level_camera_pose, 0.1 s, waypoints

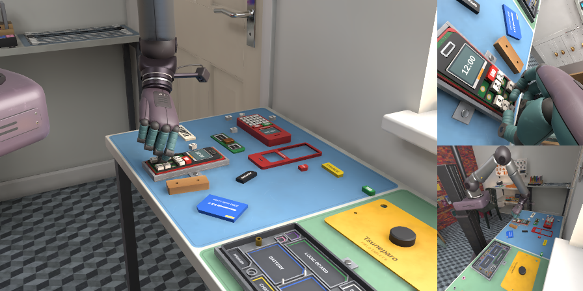R -125 430 880, -27 96 -11, 37 0 -93, 6, tips 18 32 106, 19 62 108, 6 44 69, -10 40 61, -22 40 55. Base. Camera 450, 0 41 91, 100 0 0
R469608470473596489537500407006t500500500i500500500m500500500r500500500l500500500 B500500500

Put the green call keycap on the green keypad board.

R469606470473596489538500408006m500500504r500500502l501498502 B499500500
